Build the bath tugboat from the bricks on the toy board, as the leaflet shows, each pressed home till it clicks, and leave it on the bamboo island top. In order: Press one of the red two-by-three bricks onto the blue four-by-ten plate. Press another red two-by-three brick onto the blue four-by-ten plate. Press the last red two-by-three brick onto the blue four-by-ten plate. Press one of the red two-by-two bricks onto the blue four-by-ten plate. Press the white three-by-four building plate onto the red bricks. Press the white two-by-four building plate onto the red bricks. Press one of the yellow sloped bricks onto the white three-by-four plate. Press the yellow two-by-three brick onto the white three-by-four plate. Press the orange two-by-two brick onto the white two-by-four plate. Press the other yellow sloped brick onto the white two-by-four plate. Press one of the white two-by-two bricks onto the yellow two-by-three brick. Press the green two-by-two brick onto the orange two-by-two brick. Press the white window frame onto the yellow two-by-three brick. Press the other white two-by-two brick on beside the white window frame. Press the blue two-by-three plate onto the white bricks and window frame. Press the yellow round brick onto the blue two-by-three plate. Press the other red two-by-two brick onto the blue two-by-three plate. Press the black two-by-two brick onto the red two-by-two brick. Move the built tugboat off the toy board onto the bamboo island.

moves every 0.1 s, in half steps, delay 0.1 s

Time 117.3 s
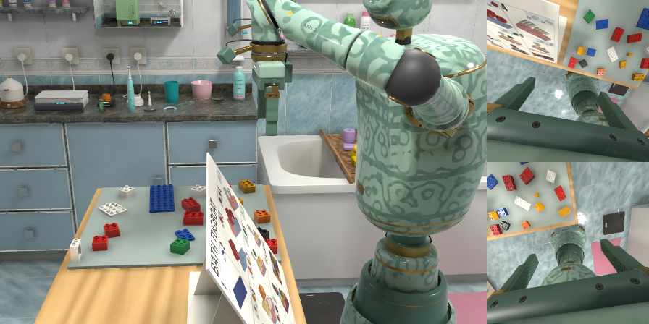C521 R518580604500600501489499599110e530538674 L514579511499600500489500599110e571547473

hold
E491499
E467497
E433494
E400491
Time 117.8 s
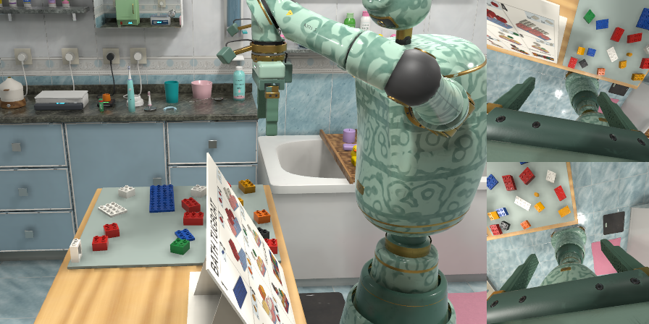C521 R518580604500600501489499599110e530538674 L514579511499600500489500599110e571547473

L502498501 E377489
E368488
R502498500 E376488
L500500500 E398490
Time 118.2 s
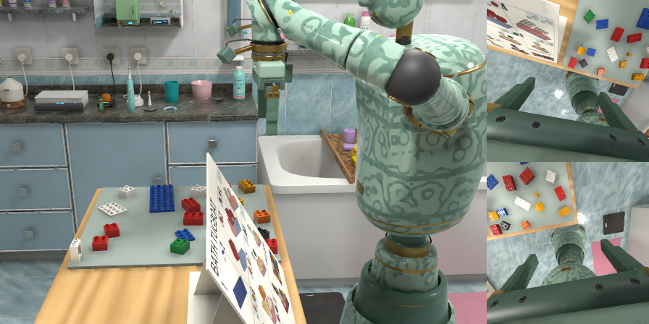C521 R518580604500600501489499599110e530538674 L514579511499600500489500599110e571547473

E433494
hold
hold
hold
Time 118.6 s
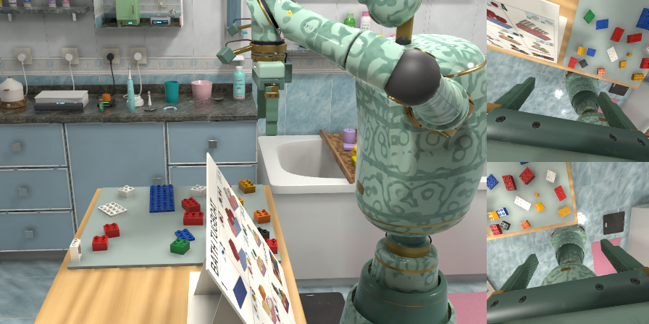C521 R518580604500600501489499599110e530538674 L514579511499600500489500599110e571547473

hold
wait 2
L527498502e520492492
L550498506e547472488
L561498508e562450495
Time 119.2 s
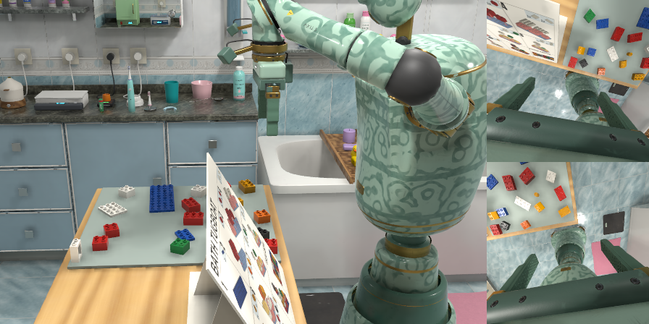C521 R517580604500600501489499599110e530538674 L517579512499600500489500599110e576544471

L557498508499500498500e570430509
L536498503e549448511
Le520478507
hold
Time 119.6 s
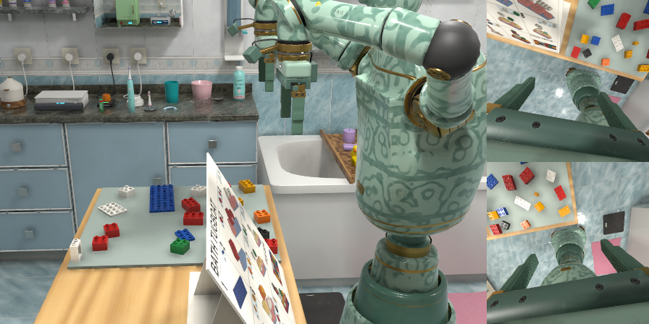C521 R518580605500600501489499599110e530538674 L526579513499600499489501599110e586535473

hold
hold
hold
B501501500
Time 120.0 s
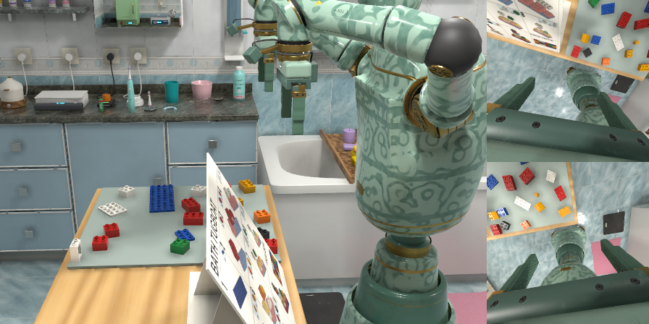C521 R518580604500600501489499599110e530538674 L526579513500600500489500599110e586535473

B503505500
B507511501
B511518502
B514523502
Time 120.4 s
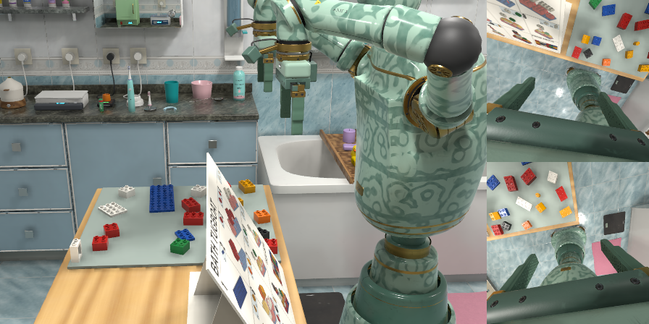C521 R516580601500600500489500599110e527538669 L525579510500600499489501599110e584535468

B517527502
B520532503
B522536504
B524540504
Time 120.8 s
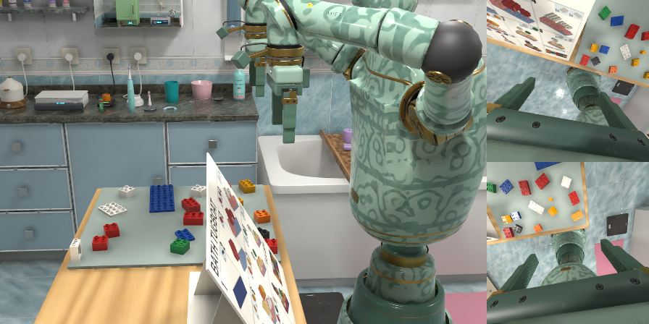C521 R510580587500600500488500599110e520538654 L519579495500600499488501599110e578535453

B525541504
B526542504
B526543503
B525542503
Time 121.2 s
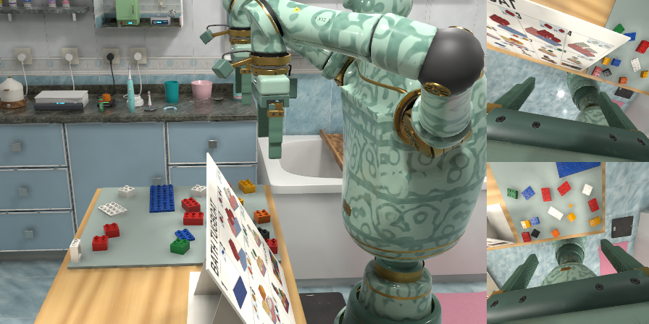C521 R501580566500600501487499599110e511538633 L511579475500600499487500599110e571535434

B525541504
B523538504
B522535503
B519531503
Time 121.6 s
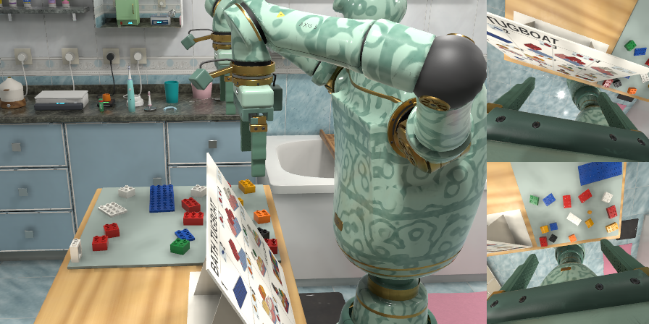C521 R493580547500600501486499599110e502538615 L504579455500600500486500599110e564535416

B516527503
B513521502
B510515501
B506509501
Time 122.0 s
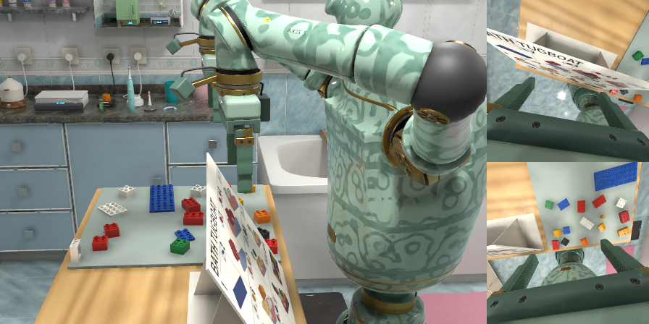C521 R488580534500600501485499599110e497538604 L500579443500600500485500599110e560535406

hold
hold
hold
hold
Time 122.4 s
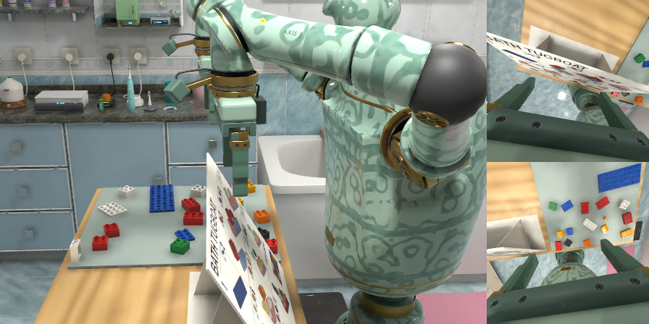C521 R487580533500600501485499599110e496538603 L499579442500600500485500599110e560535404

hold
R498530505500502500460
R492562513500502500460
R481588526500504500460
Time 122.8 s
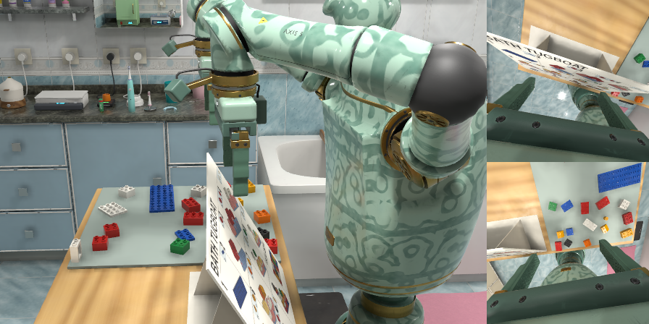C521 R486584534500600501486499599074e495542605 L499579442500600500485500599110e560535404

R474606535500506500476
R473616539500508500500
R472624542500508500500
R471624540498508501500
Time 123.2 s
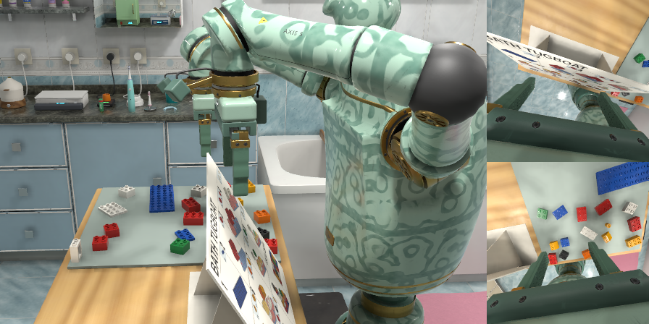C521 R481608541501600501491499600048e492556613 L499579442500600500485500599110e560535405

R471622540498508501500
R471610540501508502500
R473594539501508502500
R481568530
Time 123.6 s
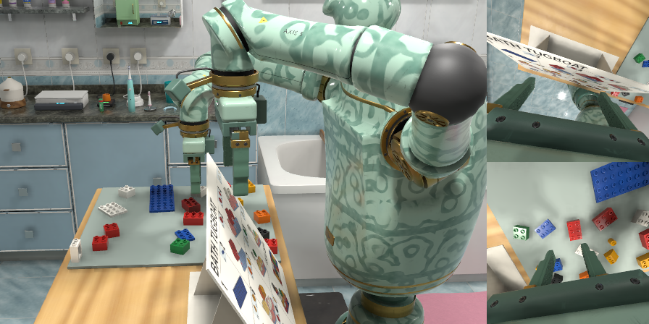C521 R474633549500600500496500600046e492569619 L499579442500600500485500599110e560535405

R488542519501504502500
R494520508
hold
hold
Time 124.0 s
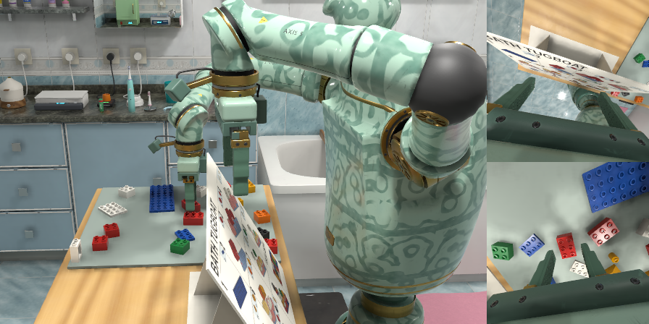C521 R472641553500600501499499600046e492573620 L499579442500600500485500599110e560535405

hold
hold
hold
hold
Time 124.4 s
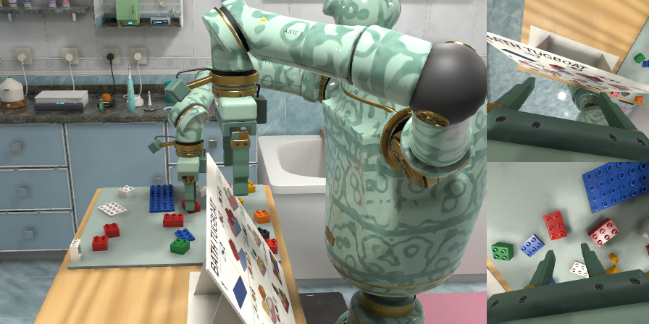C521 R472641553500600501499499600046e492572620 L499579442500600499485500599110e560535405

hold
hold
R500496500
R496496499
